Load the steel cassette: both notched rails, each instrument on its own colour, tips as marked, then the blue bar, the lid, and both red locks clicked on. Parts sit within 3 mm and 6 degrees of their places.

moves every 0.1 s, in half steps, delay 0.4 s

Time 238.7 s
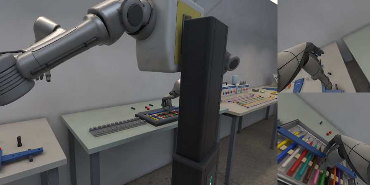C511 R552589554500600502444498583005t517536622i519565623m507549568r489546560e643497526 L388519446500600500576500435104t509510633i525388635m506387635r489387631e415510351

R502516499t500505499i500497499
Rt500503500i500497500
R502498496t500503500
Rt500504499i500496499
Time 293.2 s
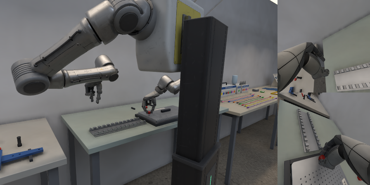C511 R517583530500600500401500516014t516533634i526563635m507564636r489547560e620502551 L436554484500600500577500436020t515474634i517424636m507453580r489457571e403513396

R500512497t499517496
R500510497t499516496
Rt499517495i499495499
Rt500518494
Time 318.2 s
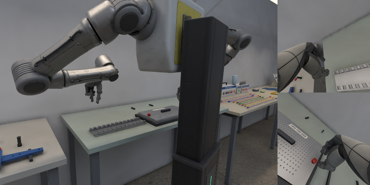C511 R587571580501600500435500576033t515526634i526575636m507575635r489544571e654463521 L436554484500600500577500436020t515474634i517424636m507453580r489457571e403513396

R511464504500498497500t500499500i500501500m500501500e514524453
R517442515t499496500i500504500m500505500e513524449
R521422524t500499500i500501500m500501500e510526451
R520430520t499497500i500503500m499503500e507516464
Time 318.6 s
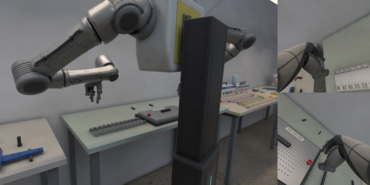C511 R589564582499600500436500577041t514522634i526579636m507579635r489544571e656463514 L436554484500600500577500436020t515474634i517424636m507453580r489457571e403513396

R514452512t499495500i500504500m499504500e504508482
R508476504500500500500e501502494
Re500504497
Rt500499500
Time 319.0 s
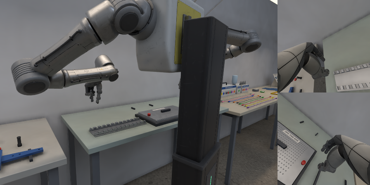C511 R592552586500600500436500576046t514520634i526582636m507582635r489544571e659467504 L436554484500600500577500436020t515474634i517424636m507453580r489457571e403513396

hold
hold
hold
hold
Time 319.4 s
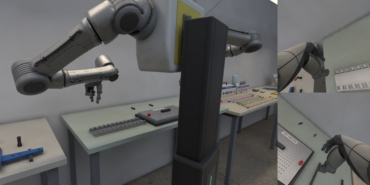C511 R594547587500600500435500576054t513515634i526586636m506586635r489544571e660468501 L436554484500600500577500436020t515474634i517424636m507453580r489457571e403513396

hold
hold
hold
hold
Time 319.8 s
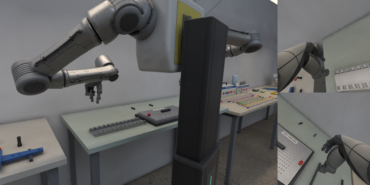C511 R594547587500600500435500576055t513515634i526586636m506586635r489544571e660468501 L436554484500600500577500436020t515474634i517424636m507453580r489457571e403513396

hold
hold
hold
hold
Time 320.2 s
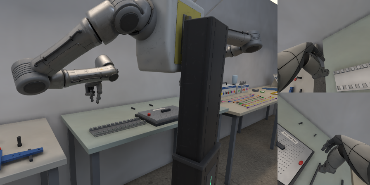C511 R594547587500600500435500576055t513515634i526586636m506586635r489544571e660468501 L436554484500600500577500436020t515474634i517424636m507453580r489457571e403513396

done
